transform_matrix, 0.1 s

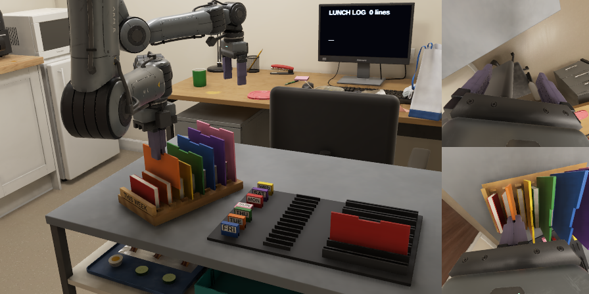R 175 9 975, 0 -1 -100, 96 28 0, 4. L 555 350 1048, 0 0 -100, 0 100 0, 94. Base. Camera -128 -1056 1410, 38 85 -36, 91 -42 -4
right matrix: -0.276 0.961 -0.003 0.175 0.961 0.276 -0.007 0.009 -0.006 -0.004 -1.000 0.975; gripper: 0.004
left matrix: -1.000 0.000 0.000 0.555 0.000 1.000 0.000 0.350 0.000 0.000 -1.000 1.048; gripper: 0.094
base: 0.000 0.000 0.000

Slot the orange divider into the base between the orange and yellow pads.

right matrix: -0.275 0.961 -0.002 0.175 0.961 0.275 -0.003 0.009 -0.002 -0.002 -1.000 0.955; gripper: 0.000
